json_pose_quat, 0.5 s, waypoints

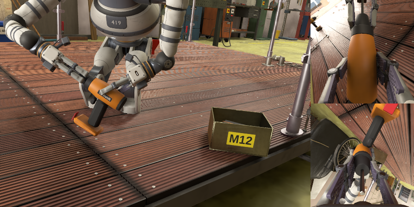R 438 -9 240, 9 89 -45, -88 -14 -45, 36. L 445 85 198, 33 -79 -52, -91 -12 -40, 60. Camera 1411 398 502, -94 -14 -31, -17 98 9
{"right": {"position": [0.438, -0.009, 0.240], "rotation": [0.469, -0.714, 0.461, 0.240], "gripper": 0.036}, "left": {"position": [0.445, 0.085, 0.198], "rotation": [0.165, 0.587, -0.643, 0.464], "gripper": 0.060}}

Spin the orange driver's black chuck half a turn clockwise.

{"right": {"position": [0.437, -0.009, 0.239], "gripper": 0.072}, "left": {"position": [0.444, 0.085, 0.201], "rotation": [0.168, 0.587, -0.638, 0.469], "gripper": 0.051}}
